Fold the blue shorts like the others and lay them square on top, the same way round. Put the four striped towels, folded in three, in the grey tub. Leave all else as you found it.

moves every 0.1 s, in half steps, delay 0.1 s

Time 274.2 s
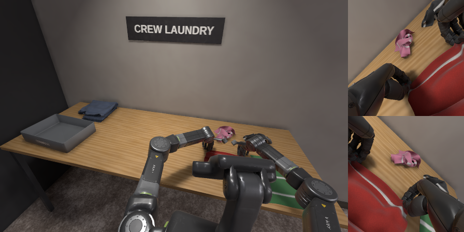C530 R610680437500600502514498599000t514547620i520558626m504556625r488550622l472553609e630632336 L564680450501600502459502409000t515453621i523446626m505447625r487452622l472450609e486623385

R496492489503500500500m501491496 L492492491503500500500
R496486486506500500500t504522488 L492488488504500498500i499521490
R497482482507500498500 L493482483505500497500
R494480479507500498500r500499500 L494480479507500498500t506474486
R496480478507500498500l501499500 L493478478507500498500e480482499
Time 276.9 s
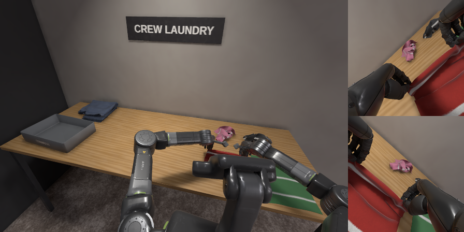C530 R606667424503598517515482597000t514549621i523556626m503555625r488548622l473550609e643627325 L560667437507598516459517411000t514453622i523445626m503447625r487453622l472451609e471614384

R491494471508500499500 L491494474508500497500
R492500469508500499500 L491502471508500497500
R491508468508500499500 L489510470508500497500e483502498
R489512467508500499500 L489514467508500497500
R489518467508500499500 L489516467507500495500
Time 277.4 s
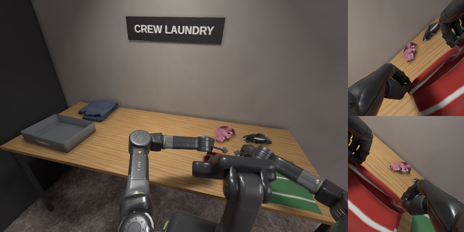C530 R604667416504597525515475596000t514549621i523556626m503555625r488548622l473550609e648628319 L558667431510597523460525412000t514453622i523445626m503447625r487453622l472451609e465614383

R489518470507500498500 L491518468505500497500
R491518471507500498500 L491520471507500498500
R491518471506500500500 L490518472507500498500
R492520469506500500500 L491518471505500497500
R492520472506500500500 L491520471
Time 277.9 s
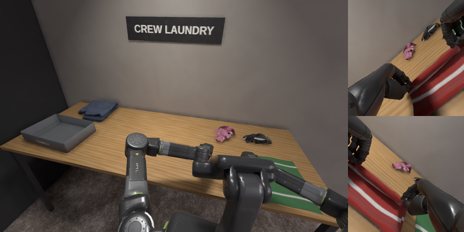C530 R601672409505595531515468594000t514549621i523556626m503555625r488548622l473550609e651633314 L555672423513595529460532414000t514453622i523445626m503447625r487453622l472451609e461617383

R493518475 L491518476503500500500
R493514481503500500500 L493514481503500500500
R495510485 L495510485e500504500
R496508489 L496508489
hold
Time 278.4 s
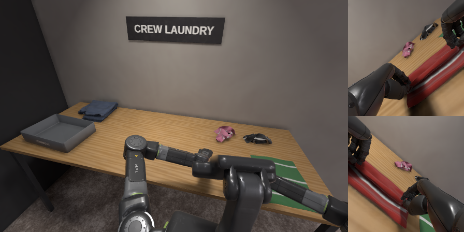C530 R600676404505594534515466593000t514549621i523556626m503555625r488548622l473550609e653636311 L554676418514594531461534414000t514453622i523445626m503447625r487453622l472451609e460621383

hold
L498498499
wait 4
R498498499
hold
hold
R498498496497500500500 L498498493499500502500
R497496492494500500500 L496496489496500502500
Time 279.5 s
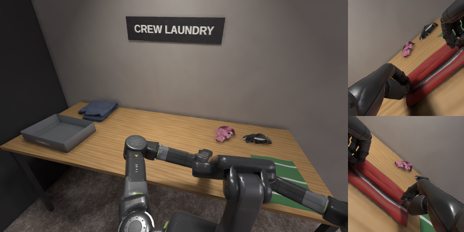C530 R600677404505594534515466593000t514549621i523556626m503555625r488548622l473550609e653636311 L554677418514594531461534414000t514453622i523445626m503447625r487453622l472451609e460621383

R496494489492500501500 L496494489492500503500
R495494488489500501500i496479490 L495496490488500505500t505475486i496521490
R497496492485500502500t504514493i497484493m501493497r500503500l499503500 L497496492486500507500t504483491i497516493m502506496r500497500l500497500
R498496493482500503500t502500500i497494497m501498499r500506500l500505500 L498496493483500507500t502497499i497507497m501501499r500494500l500494500
R498496493482500503500t500485503i498504499m501505500r500509500l500511500 L500496494483500507500t501512502i498495499m501493500r500491500l500489500
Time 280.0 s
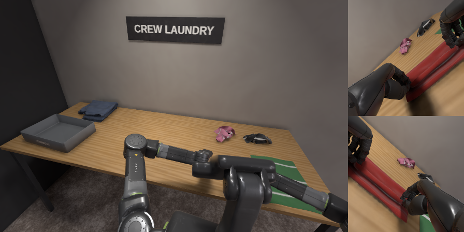C530 R599677401503597523515476596000t515549621i524556626m503555625r488550622l472551609e653634312 L553676415510597521460524412000t515453622i523445626m504447625r487451622l472450609e460619383

R497496495483500501500t501487504i498501499m501502500l500506500 L498496493485500508500t501510503i498499499m500497500l500493500e508482499
R497498495483500501500t501480504i498505499m501507500r500508500l499509500 L498496493486500507500t501516503i498494499m501492500r500490500l500493500
R497496492483500504500t500492501i499503500m500503500r500505500l500504500 L498496493483500507500t500507501i499497500m500496500r500495500l500496500
R495496490480500504500t500492500i500508500m500507500r500508500l500508500 L498498490482500508500t500508500i500493500m500493500r500492500l500493500
R496498489479500503500t500500499i500502501m500501500r500503500l501503500 L498498487482500508500t500501500i501498500m500499500r500498500l500496500
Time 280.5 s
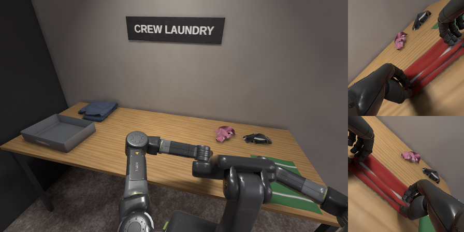C530 R598676399501600508516492598016t515530625i521561625m504562625r488561622l472563609e651631315 L552676413503600507459507409014t515468625i520439625m504439625r487439622l472438609e462615383

R496498486482500503500t500495500i500506500m500506500r500507500l500507500 L495498485483500507500t500505500i501494500m500494500r500493500l500492500
R493498483485500502500t500498500i500502500m500502500r500503500l500503500 L493498483483500507500t500502500i500498500m500498500r500498500l500497500
R491496479487500502500t500494500i500506500m500506500r500506500l500506500 L493496478488500505500t500507500i500493500m500493500r500493500l500493500
R491496474490500502500t500498500i500502500m500502500r500502500l500502500e500488500 L494496473490500505500t500502500i500498500m500499500r500499500l500499500e501488498
R491492471493500499500t500495500i500505500m500505500r500505500l500505500 L491492471495500503500t500506500i500494500m500494500r500494500l500494500
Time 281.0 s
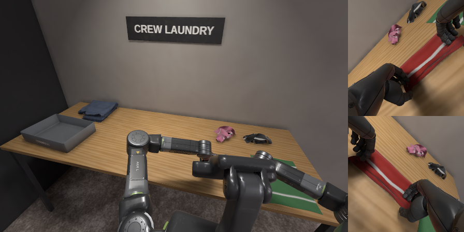C530 R597676395498600493516507599028t515525624i521568626m504568625r488569622l472571609e650628317 L551676408497600493458493409028t515474625i521432625m504432625r487432622l472430609e463614383

R492486472496500499500t500498500i500502500m500502500r500502500l500502500 L491488474t500501500i500499500m500498500r501498500l500498500
R495480482500500500500t500496500i500504500m500504500r500504500l500504500 L493480483t500504500i500496500m500495500r501495500l500495500
R498474496503500500500i500502500m500502500r500502500l500502500 L497474495503500500500t500502500i500499500m500499500r500498500l500498500
R499470502506500500500t500497500i500503500m500503500r500503500l500503500 L500470500505500497500t500504500i500496500m500497500r500497500l500497500
R500470503510500498500t500498500 L502470504510500495500t500502500i500498500
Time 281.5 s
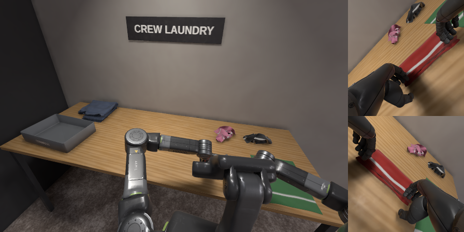C530 R596672391499600492516508598037t515521624i521573625m504573625r488574622l472575609e650625316 L550672404496600493459492409036t515479625i521428625m504427625r488427622l472425610e462611382

R502472507513500498500t500498500i500502500m500502500r500502500l500502500 L502472510510500495500t500503500i500497500m500497500r500498500l500498500
R505476512513500498500t500498500i500502500m500502500r500502500l500502500 L505476512510500495500l500498500
R507482517511500499500 L505482515510500495500t500502500r500498500
R505488518510500498500t500498500 L504486517510500495500i500499500m500499500l500498500
R504492514507500498500 L502490515508500497500
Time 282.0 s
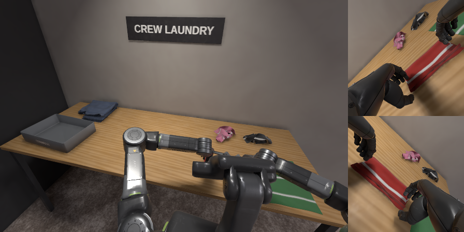C530 R597667394500600502516498599043t515518624i521576626m504576626r488576622l472578609e651624315 L551667408501600501458501409042t515482625i521425625m504424626r488424622l472422610e461609381

R502494510506500500500 L502494510507500498500
hold
R500496500 L500498500
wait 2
R498498499
R500498503 L500498503l500501500
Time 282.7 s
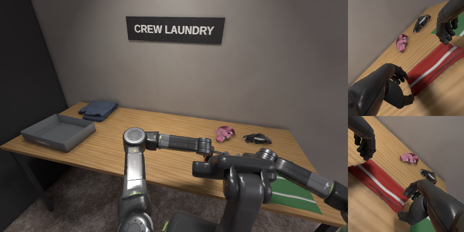C530 R597666396501600505516495599044t514517624i521576626m504576626r488577622l472578609e651624315 L552666410502600505458505409043t515482625i521424625m504424626r488423622l472421610e461609381

R502498513 L505498512497500500500
R507500525497498500500t501501500 L510500525m500501500r500501500e516500503
R512502535494498500500 L514500533496500502500e523498504
R514504542494500500500t500503500i500498500m500499500r500499500l500499500 L517502541495500503500t500499500i500501500l500501500e529506507
R513506549494500500500t500507499i500496499m500498499 L520506547495500503500m500501500e536508507
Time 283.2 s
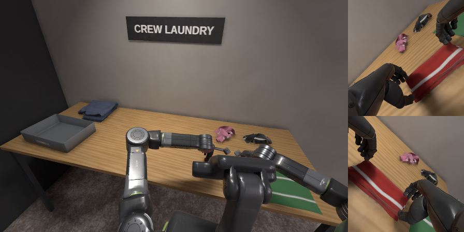C530 R599666402500600502515498599043t515518624i521576626m504576626r488577622l472578609e649624317 L554666416501600502458502409043t515482624i521424625m504425626r488424622l472422610e464609382

R513510549494500500500t500501500i500499500m500499500r500498500l500498500 L520512547496500502500t501497500r500501500l500502500
R513514543494500500500t500505500i500497500m500498500 L516514543496500502500t501493499i500503500m500502500
R512516535497500500500t500499500i500500501m499500500r500498500 L512516535496500502500t500498500i500501500m500501500r500502500
R507518525497500500500t500504500i500497500m500499500 L510518525t500495499i500503499m500503499
R505522515t500498500i500501500m500499500l500499500 L507522514t500502500i500501500m500501500l501501500
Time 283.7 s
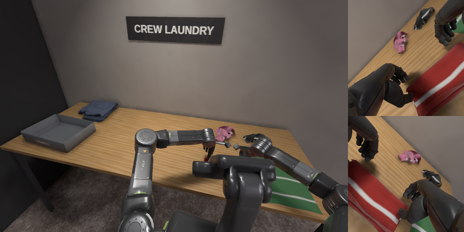C530 R603670414500600497515503599036t515523624i521573626m504574625r488574622l472576609e644625324 L558670427498600497458497409036t515478624i521426625m504426625r488426622l472424610e472612384

R500524506 L502524507500500500500t500502500
R500528500i500501500 L499530502
R500530497 L500532497
R500528497 L500530497
R498522499 L500520497
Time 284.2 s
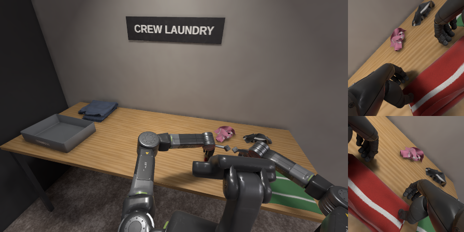C530 R604678415500600497515503599037t515521624i521573625m504573625r488574622l472575609e643629325 L559678429498600497458496409037t515479624i521427625m504427625r488426622l473425610e474617384

R498514499 L498512499
R498504499
hold
Rt500500501
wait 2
Lt500501501
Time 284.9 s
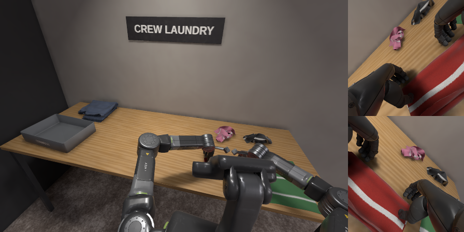C530 R603680415500600497515503599037t515521625i521573625m504573625r488574622l472575609e643630325 L559680429499600497458497409037t515479624i521428625m504427625r488426622l473425610e474618385

R500504497t501502500i500498500m500498500r500498500l500498500 Lt500500501i500501500m500502500r500502500
Rt501504499m500499500r500494500l500494500 L498504496t500498500m500501500r500506500l500506500
R500504494t501509498i500496499m500498499r500494500 L497504495t501492498i500505499m500503499r500507500l500507500
R498504493t501516497i500493499m500497499r500495500l501495500 L497504495t500499500i500501500m500501500r500502500l500499500
R498502493t502520495i500490498m500495499 L497502495t501497500i500501500m500501500r500502500l500502500
R500502494t502523493i499488497m500494499 L497502495t501489498i500504499m500503499r500502500l500502500
